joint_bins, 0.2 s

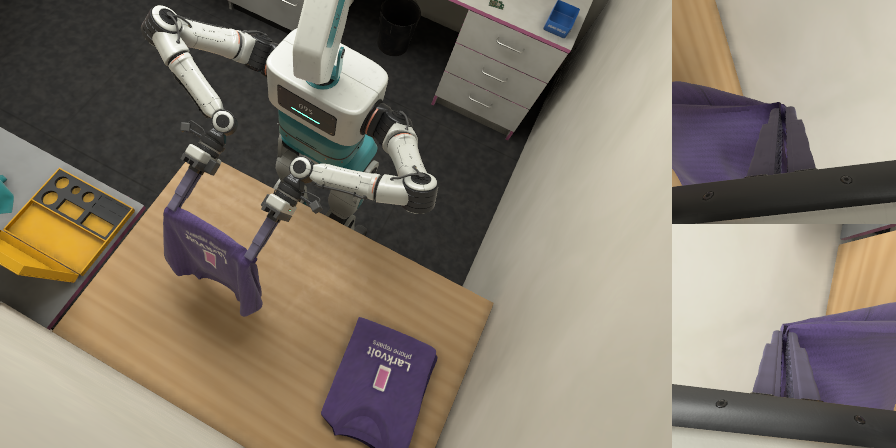R joints 133 32 -121 121 -133 67 14, 590 -122 1202, 92 0 -40, -40 0 -92, 6. L joints 124 37 -110 122 -135 74 6, 588 128 1201, 91 0 -41, 41 0 91, 7. Torso joints 402. Base. Camera 917 483 2456, -38 -16 -91, -54 84 8

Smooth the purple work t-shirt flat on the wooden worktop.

128 128 128 128 128 128 128 14 128 128 128 128 128 128 128 13 128 120 129 111
